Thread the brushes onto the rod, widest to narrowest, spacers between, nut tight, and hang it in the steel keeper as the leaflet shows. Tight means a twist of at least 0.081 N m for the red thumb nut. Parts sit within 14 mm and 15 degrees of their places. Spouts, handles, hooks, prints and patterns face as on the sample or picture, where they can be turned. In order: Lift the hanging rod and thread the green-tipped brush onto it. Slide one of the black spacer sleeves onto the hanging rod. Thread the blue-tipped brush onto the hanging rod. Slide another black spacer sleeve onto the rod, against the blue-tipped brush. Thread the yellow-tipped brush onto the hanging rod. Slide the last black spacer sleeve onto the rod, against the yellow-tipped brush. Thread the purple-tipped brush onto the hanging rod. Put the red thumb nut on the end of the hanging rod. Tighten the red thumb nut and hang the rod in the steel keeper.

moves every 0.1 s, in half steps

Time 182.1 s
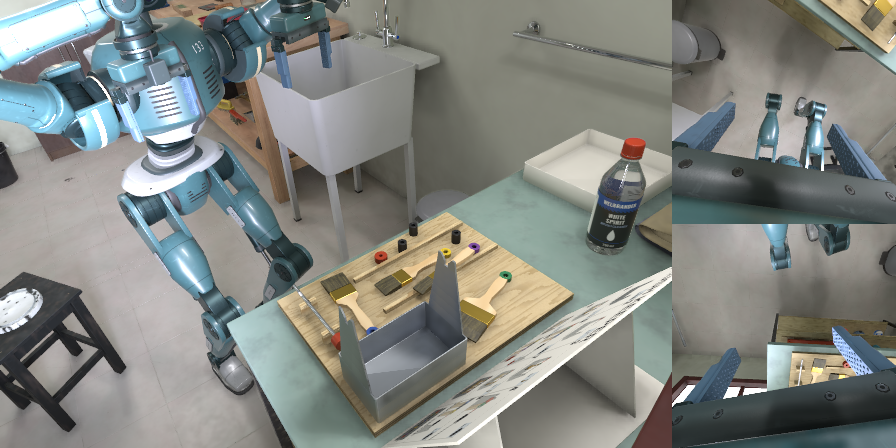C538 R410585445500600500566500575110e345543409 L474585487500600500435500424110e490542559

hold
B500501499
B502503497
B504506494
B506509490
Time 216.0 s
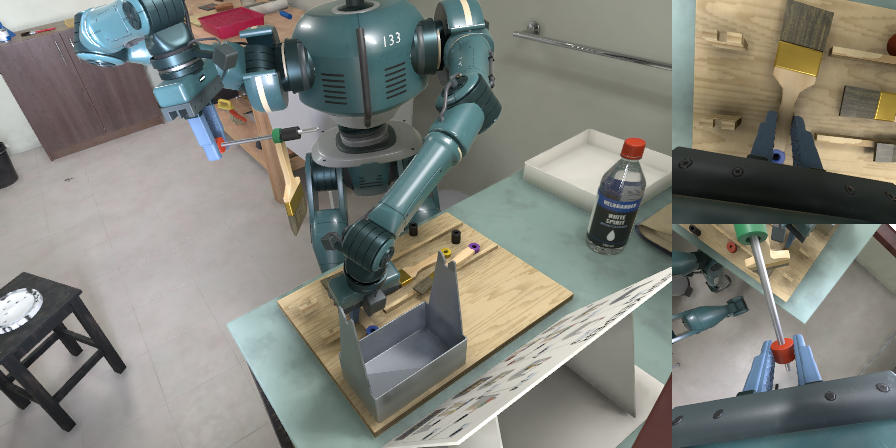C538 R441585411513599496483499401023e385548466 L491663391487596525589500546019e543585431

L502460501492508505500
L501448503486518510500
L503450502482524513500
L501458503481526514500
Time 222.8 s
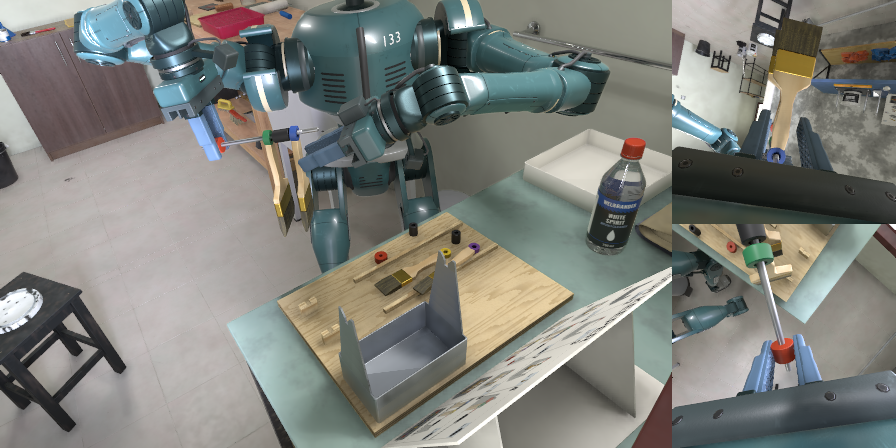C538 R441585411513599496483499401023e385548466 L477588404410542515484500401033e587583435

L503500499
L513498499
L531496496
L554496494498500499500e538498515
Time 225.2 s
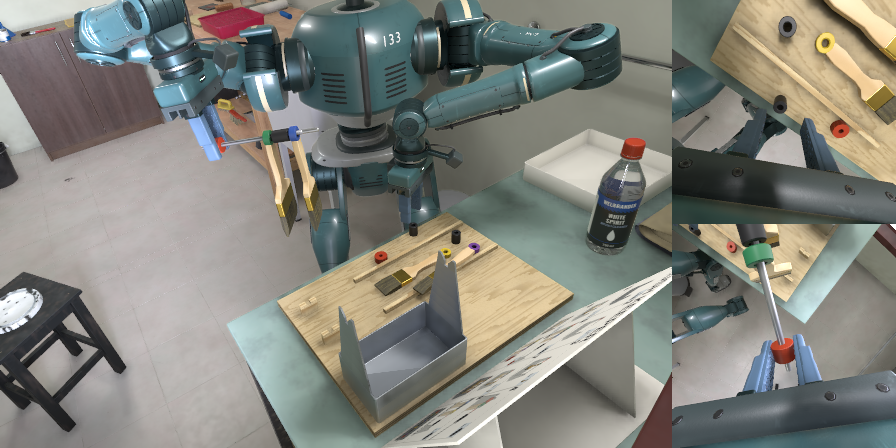C538 R441585411513599496483499401023e385548466 L521652447499600500447499415042e592573438

L506530506
L502514501
hold
hold
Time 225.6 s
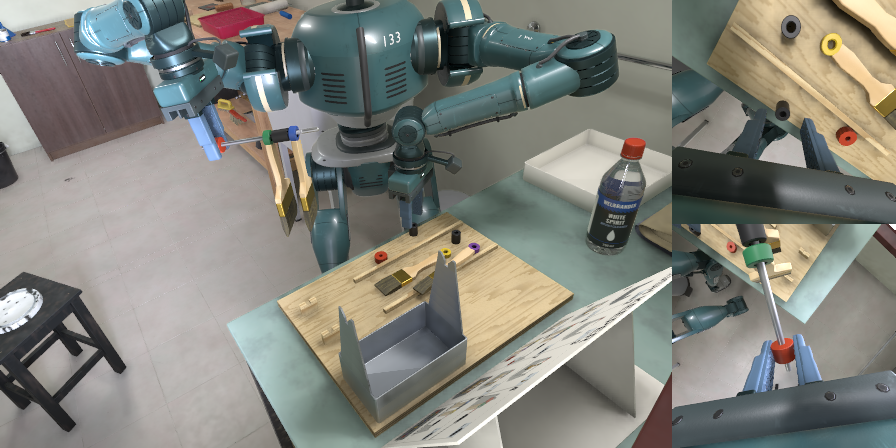C538 R441585411513599496483499401023e385548466 L521655448500600499447499415042e591576437

hold
hold
L502506501
L502514501
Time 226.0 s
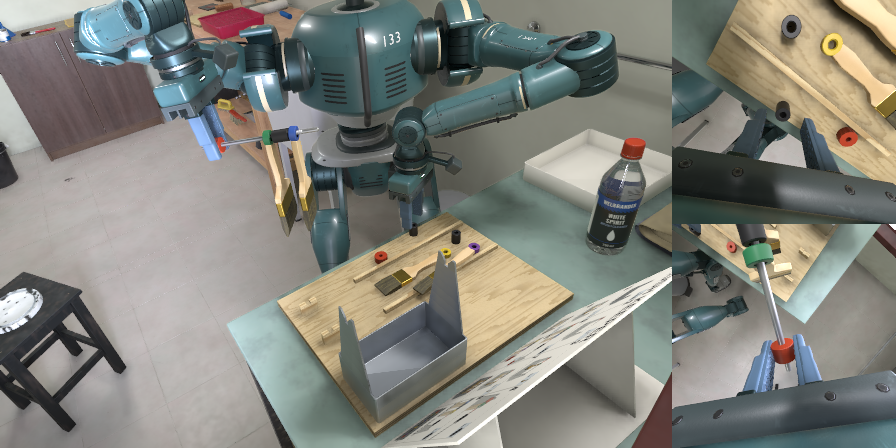C538 R441585411513599496483499401023e385548466 L521656448500600499447499415042e591576437

L502524501
L500528500
L500524500501500498500
L502518501
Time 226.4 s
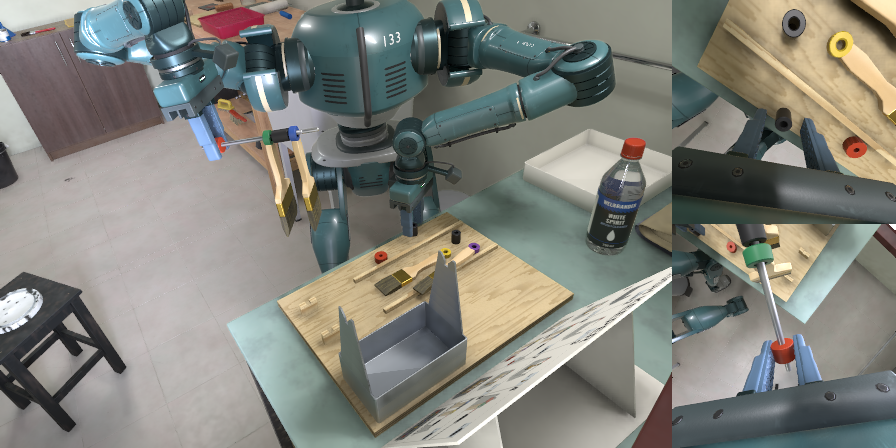C538 R441585411513599496483499401023e385548466 L521662448501600500447500415042e590579437

L500510500500500500500
hold
hold
L500500500500500500460
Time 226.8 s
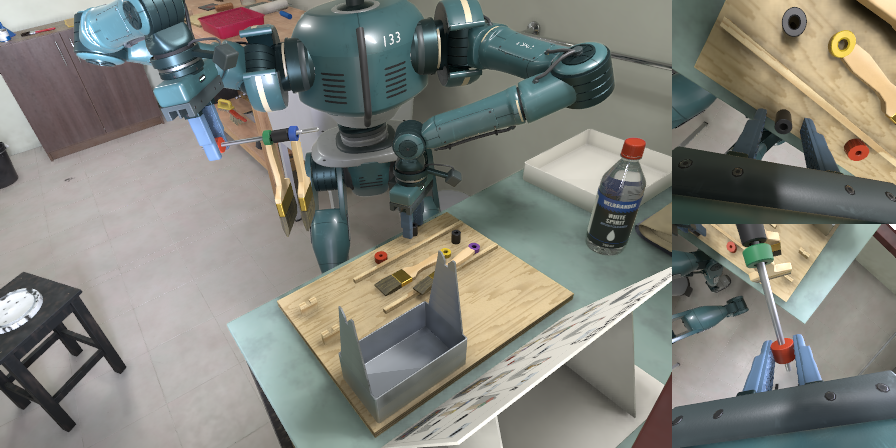C538 R441585411513599496483499401023e385548466 L521662448500600500447500415041e590580437

L500500500500500500460
L500500500500500500464
hold
hold
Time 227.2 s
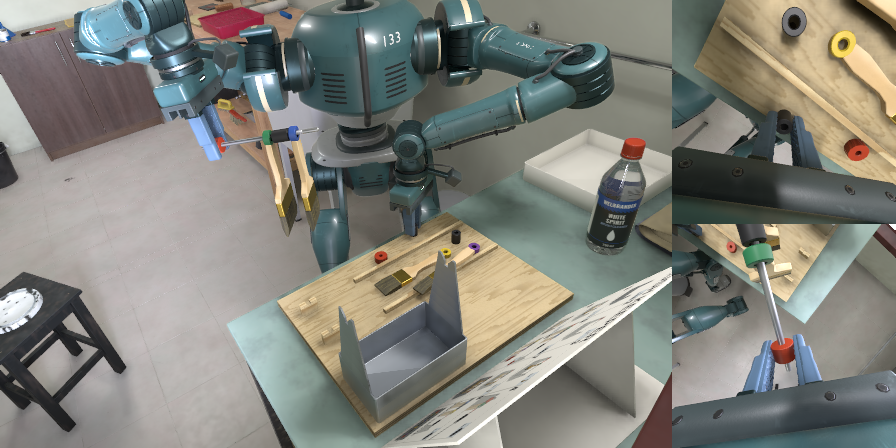C538 R441585411513599496483499401023e385548466 L521662448500600500447500415018e590580437

hold
L500498500
L500488500
L499474497501500503500
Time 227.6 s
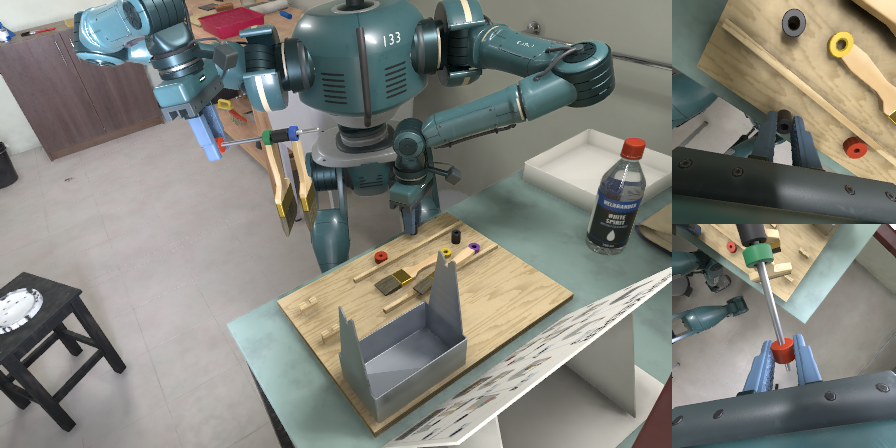C538 R441585411513599496483499401023e385548466 L521661448500600500447500415017e590580437

L496454488501502510500
L492438479500504519500
L487432468499506528500
L483434460498506532500e553482536
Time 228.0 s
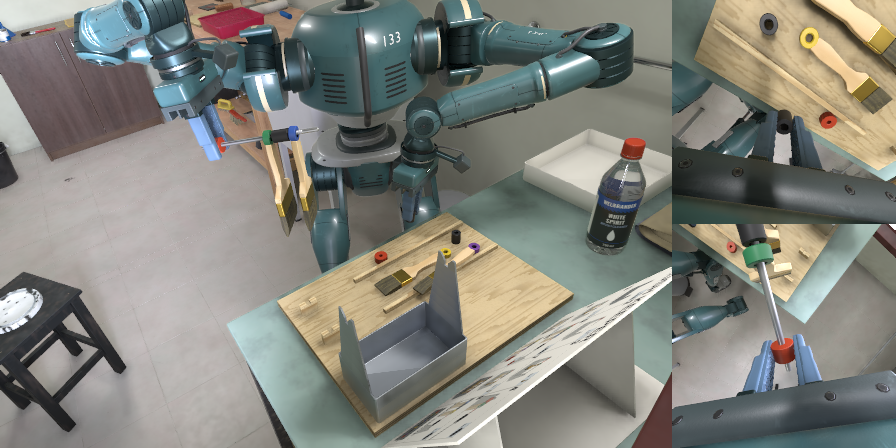C538 R441585411513599496483499401023e385548466 L519647442484599500445491417017e599575442

L483436456500506533500
L484436459500506533500
L484436459499506535500
L482434458499508535500
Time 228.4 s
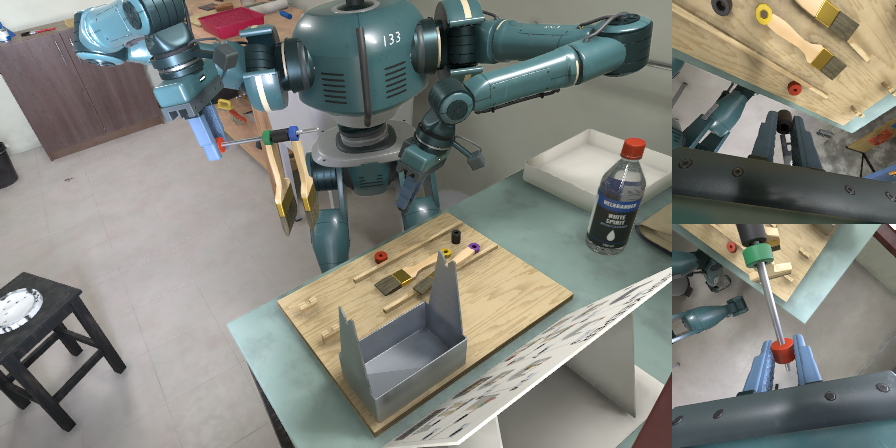C538 R441585411513599496483499401023e385548466 L515633433459591501445476420017e609574450

L479436458499508535500
L475434461499506535500
L475434461500506533500
L474434462500508533500e502510501
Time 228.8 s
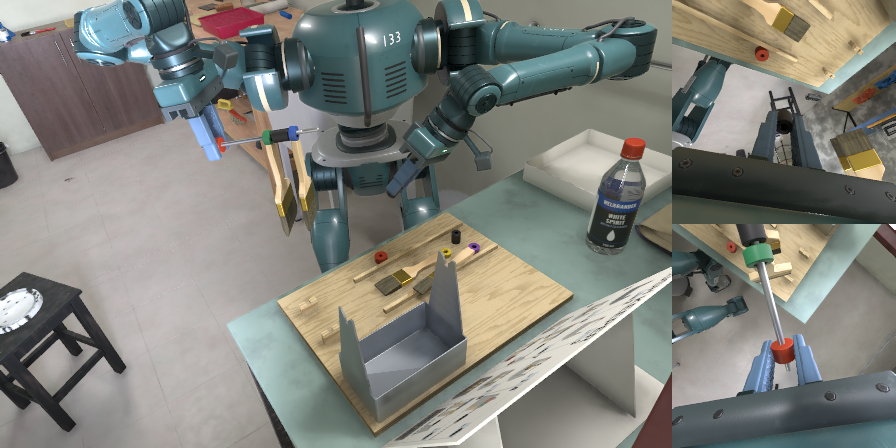C538 R441585411513599496483499401023e385548466 L510618424437578504449462423017e613578452

L474434462499508535500
L473432464499506535500
L472434463499506535500
L470432462499506535500
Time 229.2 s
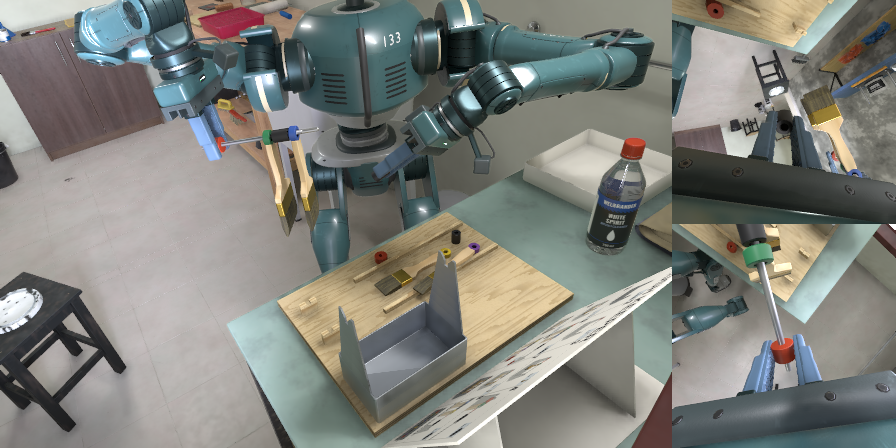C538 R441585411513599496483499401023e385548466 L504603415419558507457449426017e612582451

L470434464499508535500
L470432464499508535500
L470432464501506536500
L469432466500506533500e469522478
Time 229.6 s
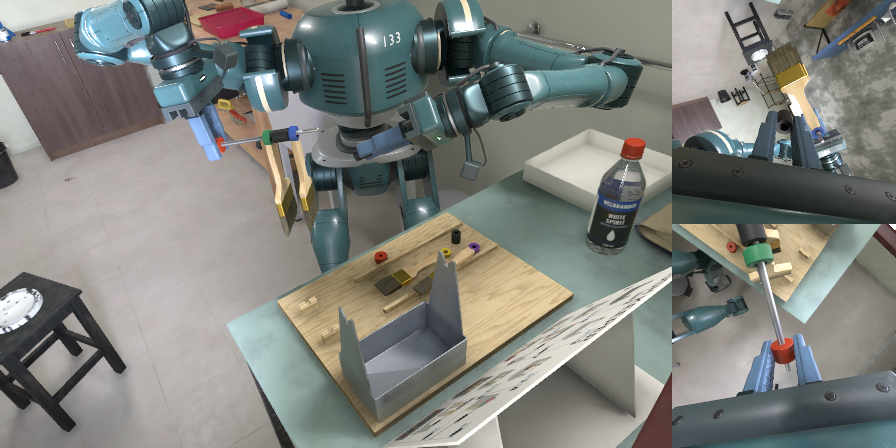C538 R441585411513599496483499401023e385548466 L498588407407535512468439428017e606588446

L469434466500506533500e462516474
L473438468498506532500
L480454475498504525500
L486468484499502516500
